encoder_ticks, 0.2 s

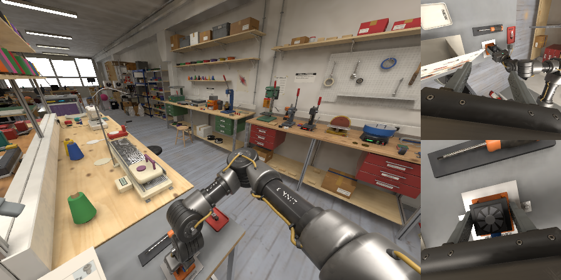R joints 89 7 -113 114 -67 -30 -7, 457 -36 46, 32 13 -94, 38 -92 0, 66. L joints 143 63 -107 124 -60 38 -6, 427 260 432, 20 -55 -81, 0 -83 56, 70. Torso joints 835. Base. Camera 136 -34 666, 85 -33 -40, -36 -93 0
3063,2126,766,3351,1290,1705,1965,66,3677,2760,830,3453,1365,2481,1984,70,835,0,0,2048

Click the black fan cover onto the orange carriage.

3063,2125,765,3350,1289,1704,1965,76,3677,2759,830,3454,1365,2481,1985,70,835,0,0,2048
